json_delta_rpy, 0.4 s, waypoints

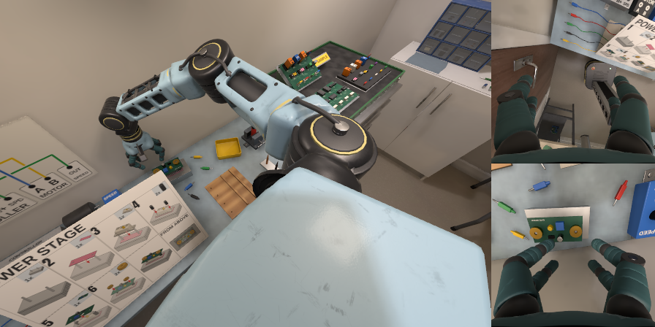R 587 -229 943, 7 -3 -100, 46 89 0, 51, tips 19 -34 131, 19 34 131, -19 32 131, -19 -31 131. L 411 411 1269, 0 0 -100, 0 -100 0, 112, tips 19 66 131, 19 -66 131, -19 -66 131, -19 66 131. Base. Head -60 56. Camera 90 -60 1496, 28 -49 -83, -86 -50 0

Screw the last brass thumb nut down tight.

{"right": {"position": {"x": -40.5, "y": -39.8, "z": 80.2}, "rotation": {"roll": 0.0, "pitch": 0.3, "yaw": -0.1}, "grip": 0.45, "index": {"index_x": 0.0, "index_y": -0.6, "index_z": 0.2}, "middle": {"middle_x": 0.0, "middle_y": 1.2, "middle_z": -0.2}, "ring": {"ring_x": 0.0, "ring_y": -1.1, "ring_z": -0.2}}, "left": {"position": {"x": 0.2, "y": -0.4, "z": -0.3}, "rotation": {"roll": 0.1, "pitch": 0.0, "yaw": 0.0}}}
